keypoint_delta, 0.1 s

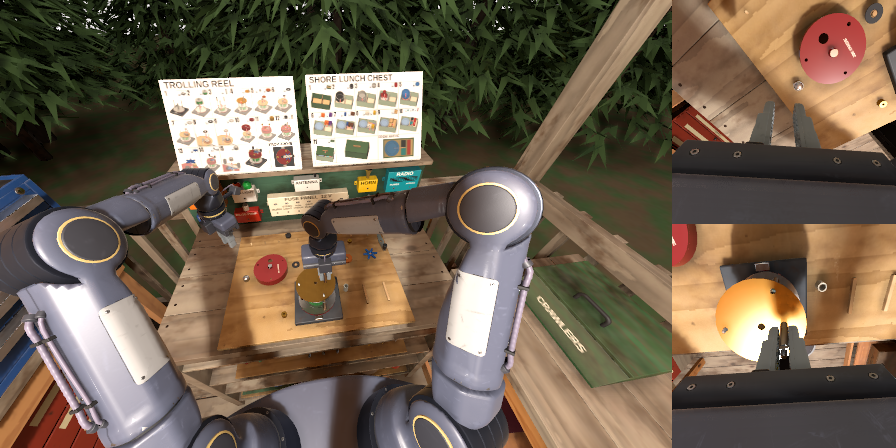R -31 562 359, 0 100 0, 99 0 14, 10. L -339 539 469, 0 100 0, 85 0 -53, 21. Base. Camera 723, 0 70 71, 100 0 0

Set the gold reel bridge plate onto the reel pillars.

R501504499508499501489499499 L500500500 B500500500
